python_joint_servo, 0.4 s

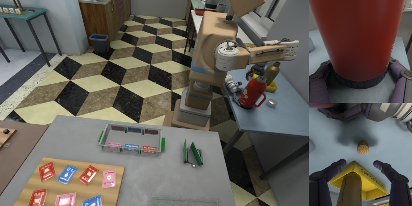R joints 102 -17 -109 83 -59 -1 53, 363 88 878, 19 22 -96, -75 66 0, 58, tips 0 -39 146, 0 36 147. L joints 4 16 -62 93 6 -1 101, 324 -69 790, 57 -80 -18, -82 -58 0, 100, tips 0 59 146, 0 -58 147. Torso joints 482. Base. Camera -163 -1023 1552, -13 70 -71, 97 25 6
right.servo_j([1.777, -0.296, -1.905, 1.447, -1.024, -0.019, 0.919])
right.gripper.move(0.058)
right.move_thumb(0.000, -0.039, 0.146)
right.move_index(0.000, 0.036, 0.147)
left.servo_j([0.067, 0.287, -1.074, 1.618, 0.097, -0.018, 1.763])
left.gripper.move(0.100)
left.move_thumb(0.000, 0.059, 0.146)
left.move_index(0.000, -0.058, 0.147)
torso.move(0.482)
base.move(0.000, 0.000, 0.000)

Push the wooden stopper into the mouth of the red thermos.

right.servo_j([1.653, -0.291, -1.890, 1.411, -1.045, -0.144, 0.874])
right.gripper.move(0.055)
right.move_thumb(0.000, -0.036, 0.146)
right.move_index(0.000, 0.035, 0.147)
left.servo_j([0.067, 0.289, -1.074, 1.621, 0.098, -0.019, 1.762])
left.gripper.move(0.085)
left.move_thumb(0.000, 0.019, 0.144)
left.move_index(0.000, 0.004, 0.133)
